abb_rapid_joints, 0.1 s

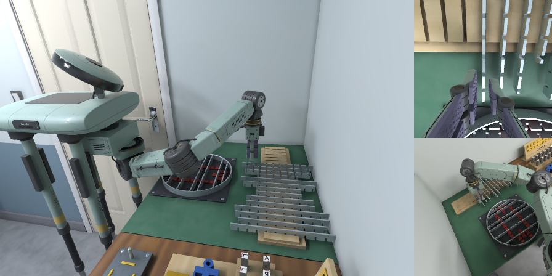R joints 31 110 -73 83 -71 109 -124, 735 123 950, -1 0 -100, 3 -100 0, 15. Torso joints 518. Base. Camera 801 -771 1444, -26 87 -41, 97 25 -7
MoveAbsJ [31.2,109.8,-72.6,82.7,-70.7,109.1,-123.7], vmax, fine, tool0;
g_MoveTo 15.1;
Set_torso [518.1];
Set_base [0.0,0.0,0.0];

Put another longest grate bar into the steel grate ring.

MoveAbsJ [30.6,109.8,-73.0,81.4,-71.2,109.1,-124.6], vmax, fine, tool0;
g_MoveTo 15.0;
